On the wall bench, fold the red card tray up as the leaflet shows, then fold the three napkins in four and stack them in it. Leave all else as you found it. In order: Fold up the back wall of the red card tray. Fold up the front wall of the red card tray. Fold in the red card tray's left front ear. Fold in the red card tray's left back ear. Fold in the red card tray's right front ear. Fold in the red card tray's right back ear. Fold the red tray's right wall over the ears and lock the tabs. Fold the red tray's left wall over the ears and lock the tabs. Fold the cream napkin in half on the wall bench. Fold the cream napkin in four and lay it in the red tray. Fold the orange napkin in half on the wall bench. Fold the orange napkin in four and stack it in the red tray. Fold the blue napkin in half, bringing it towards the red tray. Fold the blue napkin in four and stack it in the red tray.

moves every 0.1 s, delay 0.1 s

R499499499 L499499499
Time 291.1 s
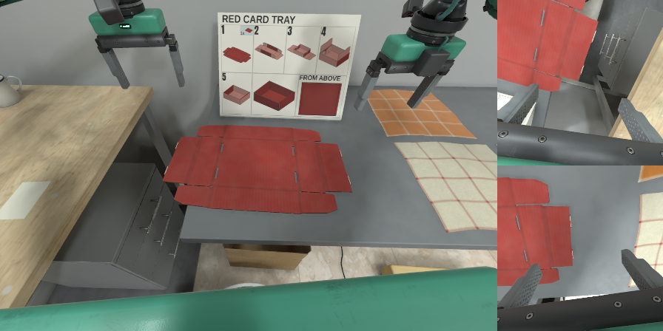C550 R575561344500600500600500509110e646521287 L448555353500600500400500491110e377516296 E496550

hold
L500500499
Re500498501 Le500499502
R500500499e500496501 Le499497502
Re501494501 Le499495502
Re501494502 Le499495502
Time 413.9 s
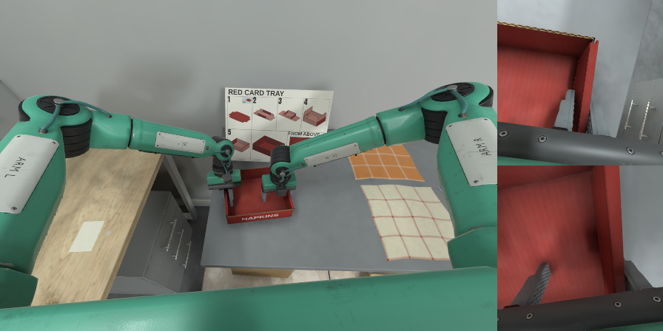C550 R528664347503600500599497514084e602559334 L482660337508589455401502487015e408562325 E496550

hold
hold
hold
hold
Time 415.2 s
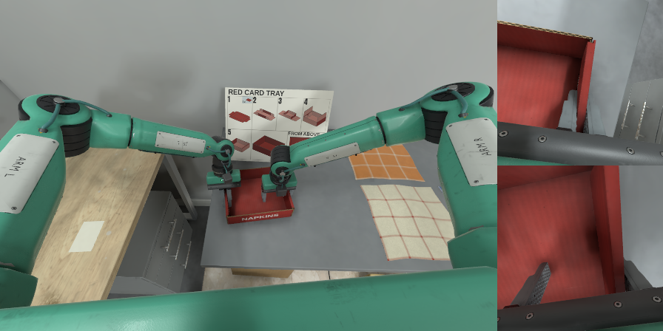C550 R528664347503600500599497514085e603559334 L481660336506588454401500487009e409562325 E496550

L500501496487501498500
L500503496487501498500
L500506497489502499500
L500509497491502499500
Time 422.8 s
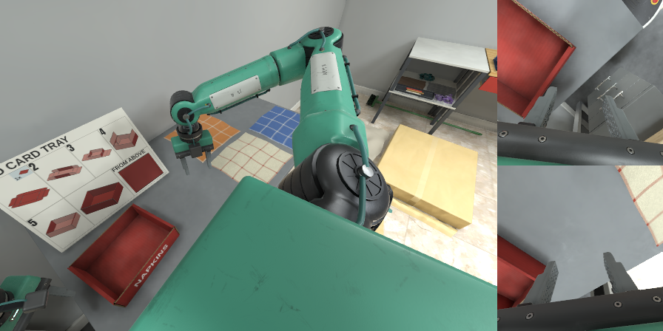C549 R464624358499599488592505538063e555550384 L402631257509599506506506400063e373530176 E440549

R540492529498513499500 L497499492501487498500
R542492527498513499500 L496499492501487498500
R542492525498513499503 L496499491500488498503
R544492522498513499500 L496500491500488497500
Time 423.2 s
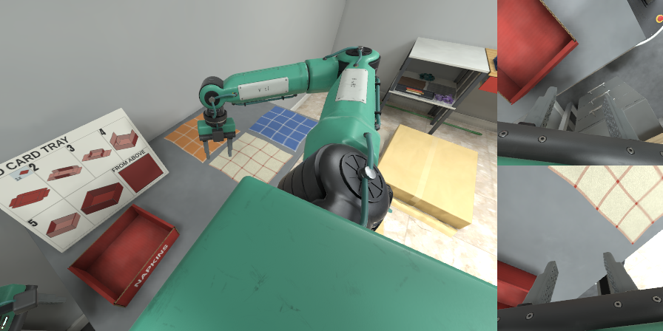C549 R480621371497599484598506520063e576559376 L400631254511599509525506403063e372531171 E440549

R545492519498513499500e540525473 L496500492501487497500e499510484
R546493516498513499500 L496500492501487498500e498516480
R546494513498513499500 L497499491501487498500
R545495510498513499500 L497500492500487498500
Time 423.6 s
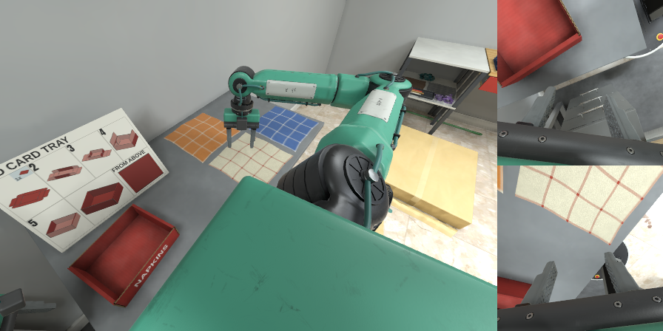C549 R498619379494598481600506500066e593570363 L398631251512598512543506410066e372535163 E440549

R544495508498513499500 L496499493500487498500
R542496505498513499503 L496499494501487498500
R540497502498513499500 L497499493501487497500
R539498499498513499500e521503472 L497499493501487497500
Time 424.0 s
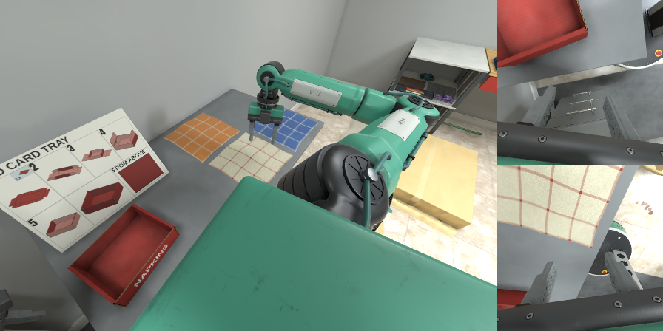C549 R516618383491597479598505481069e605576350 L397631249513598516560505420066e373536158 E440549

R538498497498513499500e521496472 L497500493501488498503
R537498496498513499500e520490473 L497500494500488498500
R535499495498513499500e518487474 L497499494500487498500
R533499495497513499500e516490475 L497499494501487498500e502507488
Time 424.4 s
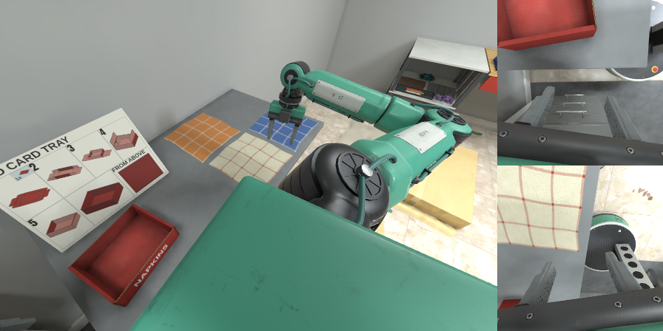C549 R530617383488597478594503465069e612575341 L395631247513597518572503430069e373537155 E440549

R532499495497513499500e514493476 L498499494501487498500e501514483
R531499494498513499500e514487475 L498500494501487497500
R528499495498512499500e512485478 L497500495501488498500
R518499496 L498499497500492499500
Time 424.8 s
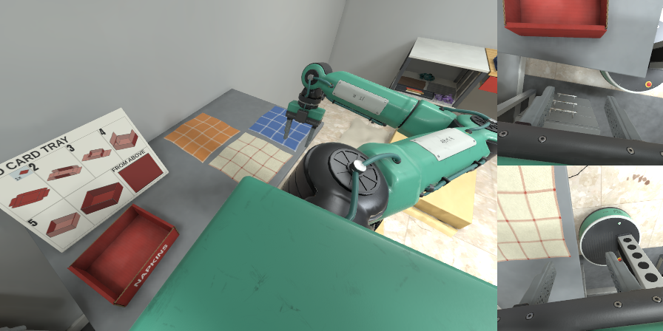C549 R545617381485596477584500446069e620569327 L394631245513597522585501447069e374541148 E440549

R507499498500502500500
hold
L500500499
R499499501
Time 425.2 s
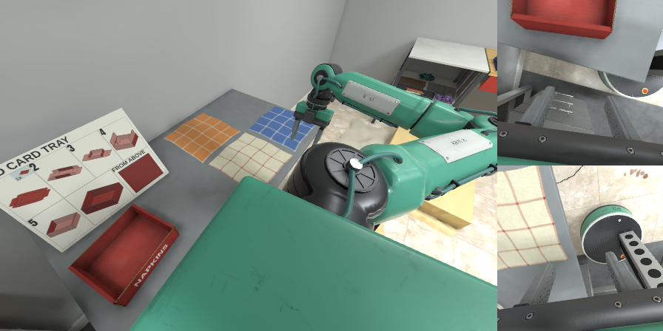C549 R548617381484596477582500442069e621569326 L394631245512597523587500452069e374541148 E440549

R495501509
R490503519
R485505526
R483505529e484500531
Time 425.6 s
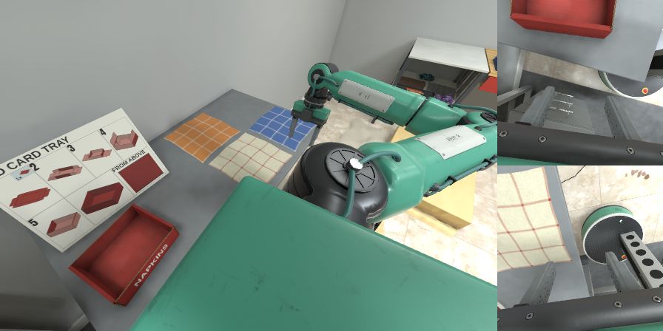C549 R545618386484596476582500443069e617567334 L394631245512597523587500451069e374541148 E440549

R483506531501500499500e482501532
R483507533
R482510535
R481511536
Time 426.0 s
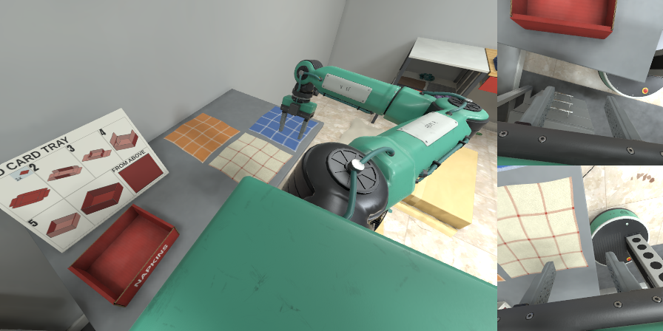C549 R538621398485596477582499443069e611567344 L394631245512597523587500451069e374541148 E440549

R482514536502500500500
R483517537e474498530
R485519534
R487519532
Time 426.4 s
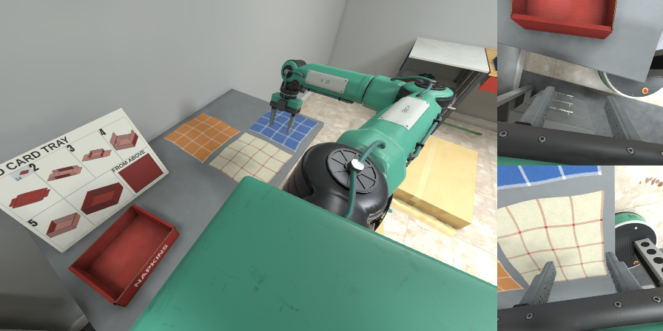C549 R530628414485596477582499443069e601565357 L394631245512597523587500451069e374541148 E440549

R489519529501500499500
R490518526502500499500
R490516523
R492514520
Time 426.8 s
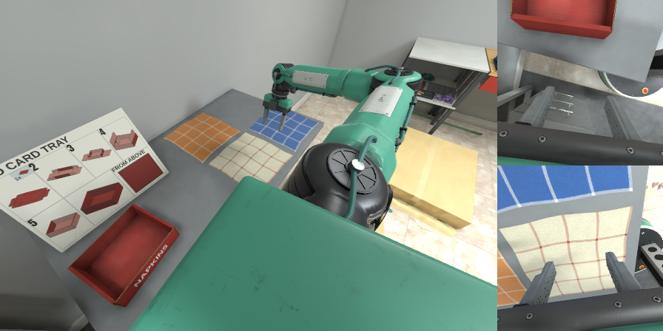C549 R524637428486597478582499443069e587561369 L394631244512597523587500451069e375541148 E440549

R496508512
hold
R501499499
hold
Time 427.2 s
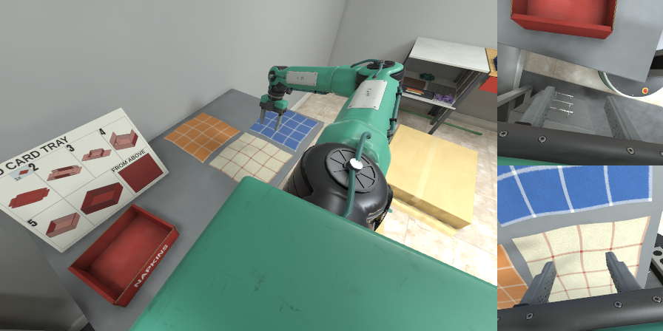C549 R523640433486597479582499443069e583560372 L394631244512597523587500451069e375541147 E440549

hold
R499499498
B500499500
R498498497 B500498499
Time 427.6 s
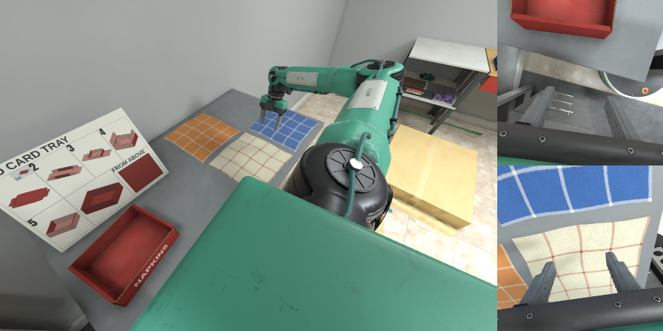C549 R522640433486597479582500443069e583560372 L394631244512597523587500451069e375541148 E440549

R498498496 B500497499
R497499495 B500496498
R496499494 B501495498
R495499494 B501495498
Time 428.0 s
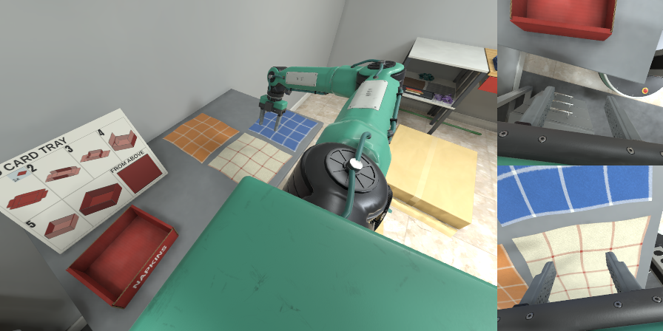C549 R521640431486597479582500443069e584560372 L394631245512597523587500451069e375541148 E440549

R494498494 B500494498
R493498492500499500500 B500493498
R493498491 B500492497
R492499491 B500492497
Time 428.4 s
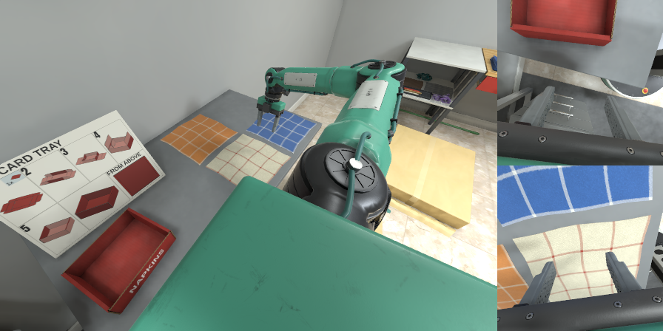C549 R519640429486597479582500443069e584560372 L394631245512597523587500451069e375541148 E440549

R491499491500499500500 B500491496
R490499490 B501490496
R490499489 B501489496
R489499489500499500500 B501488496
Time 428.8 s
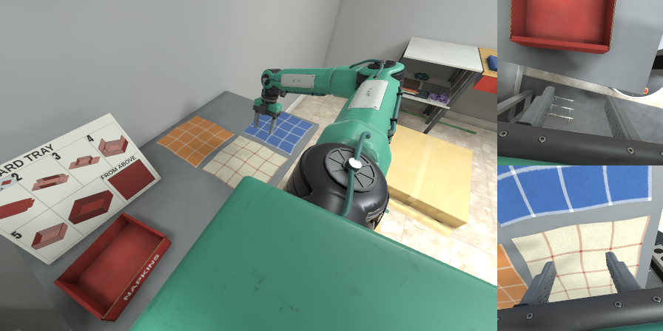C549 R515640425486597479583500444069e584560372 L394631245512597523587500451069e375541149 E440549

R489498488 B500488496
R488498487 B500488496
R488498486500499500500 B501487495
R487498486 B501486495
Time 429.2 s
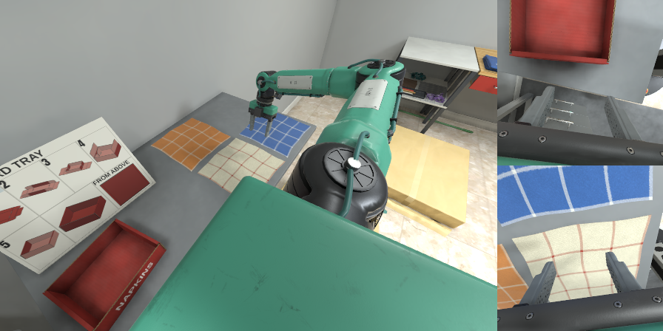C549 R510640421487597479583499445069e583560373 L394631244512597523587500451069e375541149 E440549

R486499486500499500500 B501486495
R486500486500499501500 B500485495
R487499485 B500485494
R486498484500499500500 B501484494
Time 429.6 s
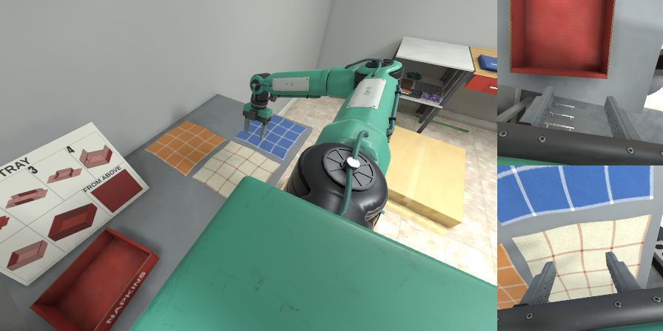C549 R505640416487597479584499446069e582560373 L394631245512597523587500451069e375541148 E440549

R486498483500498500500 B501484494
R484499483 B501483494
R484499483500499500500 B500483494
R485499483500499500500 B501483494
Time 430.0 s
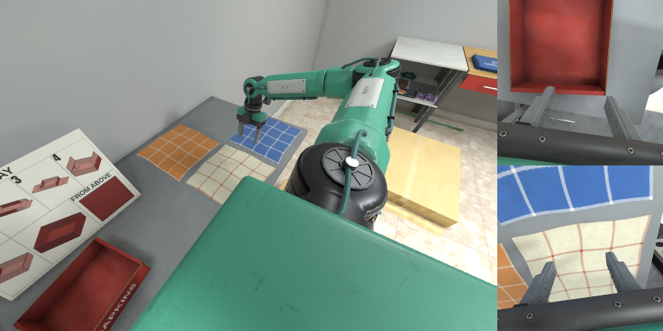C549 R498640409487597478585500448069e581559375 L394631245512597523587500451069e375541149 E440549

R485499482500499500500 B501483493
R484498482500498500500 B501483493
R483498482 B500482494
R484498482500499501500 B501482494
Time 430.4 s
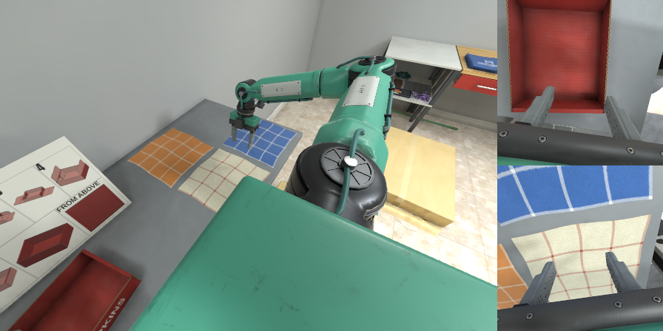C549 R492640402488597478586499449069e578559375 L394631245512597523587500451069e375541148 E440549

R485499481500499501500 B501482493
R484499481500498500500 B501482493
R483499481 B500482493
R484499481500499500500 B501482494
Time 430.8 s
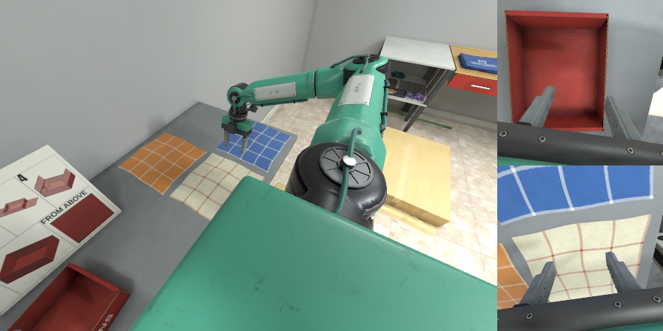C549 R485640395488597478587500451069e575559377 L394631245512597523587500451069e375541148 E440549

R485499481500499500500 B501482493
R484498481500498501500 B501482493
R485499482 B500482493
R485498481500499500500e487497506 B501482494
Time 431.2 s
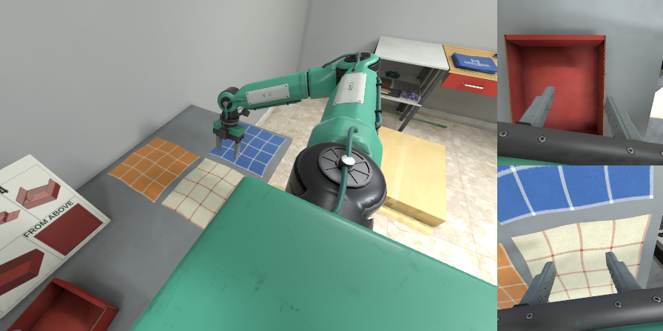C549 R479640388489597478588499453069e571558379 L394631245512597523587500451069e375541148 E440549

R485498480500499500500e486498507 B501482494
R486499482500499500500e486499507 B501483494
R486500482500498500500e486499506 B500483494
R486498482e485498506 B500483494
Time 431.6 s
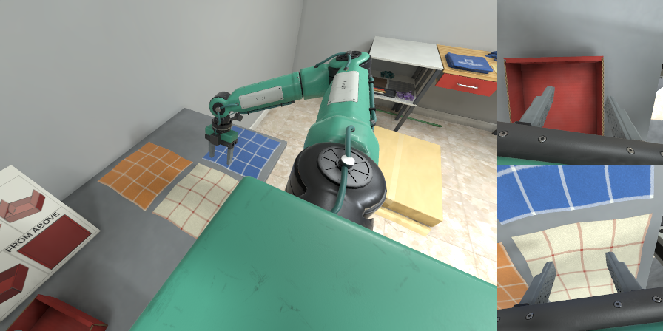C549 R472640380489597477589499454069e566558381 L394632245512597523587500451069e375541148 E440549

R487498482e485498506 B501484494
R488499482500499500500e485498506 B501485494
R487499483e483494506 Le500500502 B501485494
R487499483500499500500 B500485495
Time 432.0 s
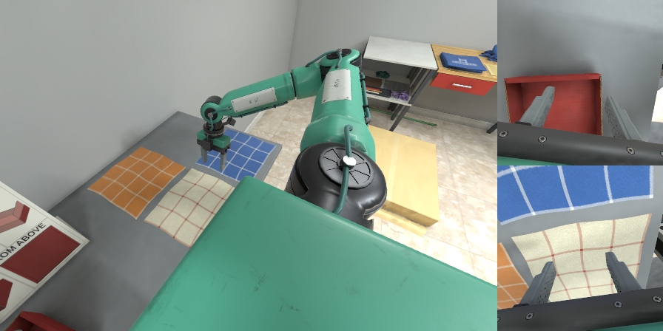C549 R466641372490597477590499456069e559557384 L394632244512597523587500451069e375541149 E440549

R488498484500499501500 B501485495
R490499484500499500500 B501486495
R490499485500499500500 B501486495
R490499486 B500487495
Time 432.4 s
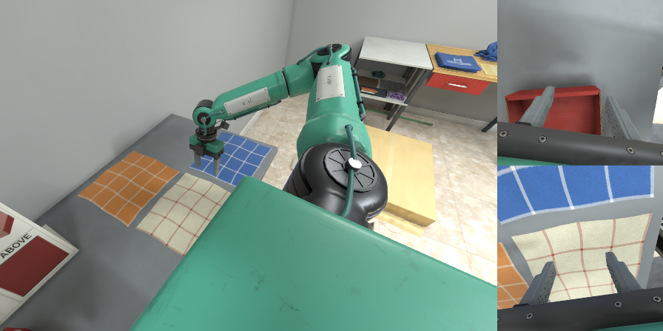C549 R461640366490597477590499457069e554555386 L394631245512597523587500451069e375540149 E440549

R490499486500499501500 B500488495
R491499487 B500489496
R492499487500499500500 B501489496
R492498488 B501490496
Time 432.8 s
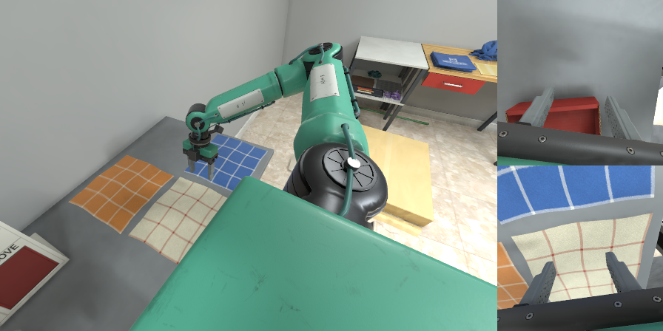C549 R457640361490597477591500458069e549555387 L394631245512597523587500451069e375540149 E440549

R493499489500499500500 B500491496
R493499489 B500491497
R495499490 B500492497
R495499492500499500500 B501493498
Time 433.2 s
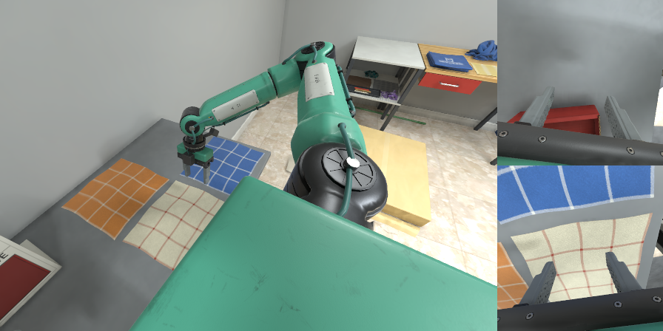C549 R454640357490597477591500459069e545555387 L394631245512597523587500451069e375540148 E440549

R495499492 B501494498
R495498493e489497501 B500494498
R497499494e492496501 B500495498
R499498495 B500496498
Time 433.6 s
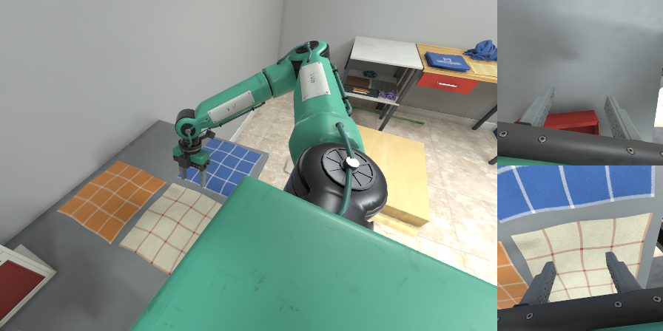C549 R452640354491597477592499460069e542554387 L394631245512597523587500451069e375540148 E440549

R499499495 B500497499
R498499496 B500497499
hold
hold
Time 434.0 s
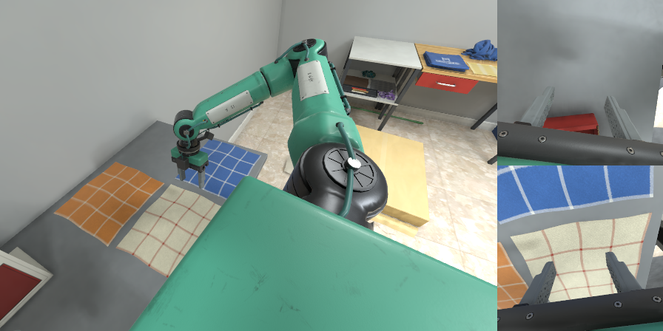C549 R451640353491597477592499460069e540554387 L394631245512597523587500451069e375540148 E440549

R500499499
hold
hold
hold
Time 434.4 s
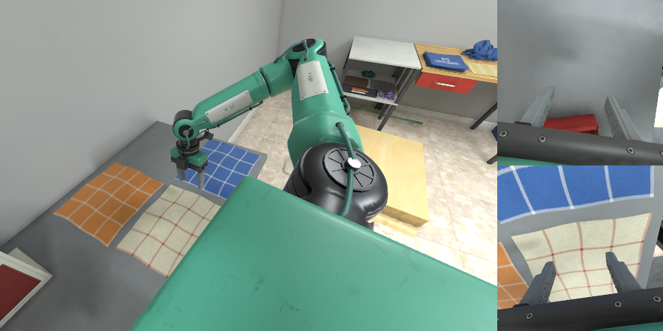C549 R451640353491597477592499460069e540554387 L394631245512597523587500451069e375540148 E440549

E502500
E516501
E545504
E579508
E607510
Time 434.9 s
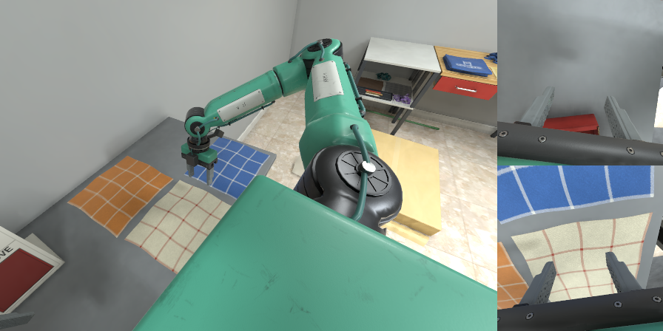C549 R469640359487597478585499448069e562553381 L397631260515597521580500439069e364540167 E448549

E621512
E616511
E592509
E557505
